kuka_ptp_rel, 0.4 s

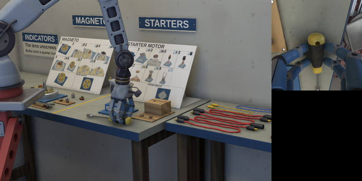R joints 55 51 116 16 17 135, 471 -374 22, 4 8 -100, -90 44 0, 31, tips 19 -24 147, 18 23 146, -18 22 146, -18 -22 146. Torso joints 555. Base. Camera -1269 -725 573, 96 16 -24, 15 -99 -4

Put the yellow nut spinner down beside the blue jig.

PTP_REL {A1 0.00, A2 0.12, A3 -0.06, A4 0.09, A5 -0.07, A6 -0.09}
GRIP(48.8)
SET_thumb({thumb_x 0.0, thumb_y -5.9, thumb_z 0.0})
SET_index({index_x 0.0, index_y 8.1, index_z 0.7})
SET_middle({middle_x 0.0, middle_y 10.3, middle_z 0.0})
SET_ring({ring_x 0.0, ring_y -8.4, ring_z 0.9})
